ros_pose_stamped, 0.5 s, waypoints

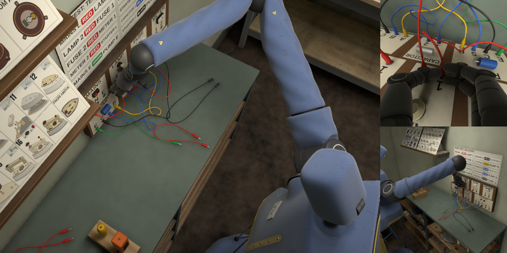R 858 -370 255, 46 -23 -86, 10 97 -21, 2, tips 0 -16 161, 15 8 159, -15 10 160. Base. Camera 353 367 1489, 12 -47 -87, -92 -37 7
pose: {position: {x: 0.8578, y: -0.3696, z: 0.2549}, orientation: {x: 0.023, y: 0.964, z: -0.112, w: 0.239}}
gripper: {position: 0.0020}
thumb: {thumb_x: 0.0000, thumb_y: -0.0157, thumb_z: 0.1606}
index: {index_x: 0.0152, index_y: 0.0079, index_z: 0.1589}
middle: {middle_x: -0.0152, middle_y: 0.0098, middle_z: 0.1595}
base: {forward: 0.0000, left: 0.0000, turn_left: 0.000}

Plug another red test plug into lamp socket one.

pose: {position: {x: 0.8678, y: -0.3696, z: 0.2553}, orientation: {x: 0.020, y: 0.961, z: -0.109, w: 0.255}}
gripper: {position: 0.0000}
thumb: {thumb_x: 0.0000, thumb_y: 0.0058, thumb_z: 0.1457}
index: {index_x: 0.0152, index_y: -0.0046, index_z: 0.1504}
middle: {middle_x: -0.0152, middle_y: -0.0052, middle_z: 0.1511}
base: {forward: -0.0001, left: 0.0001, turn_left: 0.000}
